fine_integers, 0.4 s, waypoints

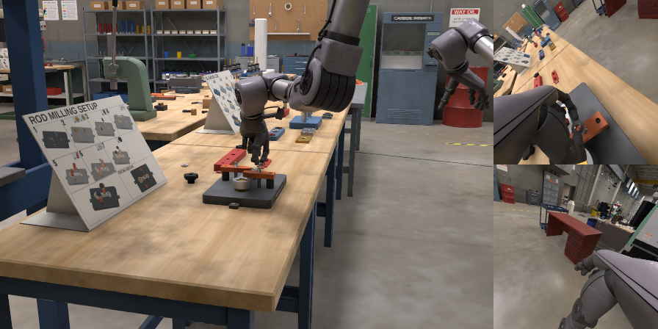R 419 -300 241, 34 -7 -94, -2 -100 7, 96, tips 15 -12 123, 26 105 124, 5 106 125, -16 106 122, -40 102 103. L 448 323 91, -10 11 -99, -86 49 14, 11, tips 16 -27 109, 22 -62 110, 5 -44 67, -12 -41 60, -28 -39 54. Base. Camera -838 726 440, 93 -27 -25, -28 -96 0
41913,-29989,24074,30288,-57,5239,9600,1506,-1210,12305,2592,10548,12442,500,10638,12530,-1611,10625,12172,-3973,10206,10316,44771,32259,9092,15553,-26832,-2306,1053,1551,-2723,10854,2223,-6192,10979,500,-4361,6747,-1151,-4100,6016,-2750,-3926,5378,0,0,0

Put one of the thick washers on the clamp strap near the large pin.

41865,-29955,24167,30214,-97,5338,9600,1499,-1201,12307,2592,10539,12445,500,10631,12533,-1610,10615,12175,-3972,10200,10320,44964,32204,8492,15675,-27066,-781,765,1576,-2985,10762,2223,-5995,10883,500,-4359,6708,-1164,-4146,5977,-2751,-3924,5386,39,-20,-3
